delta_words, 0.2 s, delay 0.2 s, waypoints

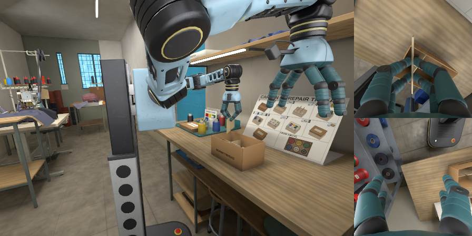R 270 59 359, 0 100 0, -20 0 98, 112, tips 19 -66 131, 19 66 131, -19 66 131, -19 -66 131. L 260 176 788, 0 100 1, 83 1 -56, 0, tips 19 6 130, 19 -7 131, -19 -8 131, -19 6 131. Base. Camera 354, -1 20 98, 100 5 0

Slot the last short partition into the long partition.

R right 0 tipaway 0 L right 13 down 2 near 105 tipnear 1 cw 11t500486492i500524486m500524486r500476486 B500500500
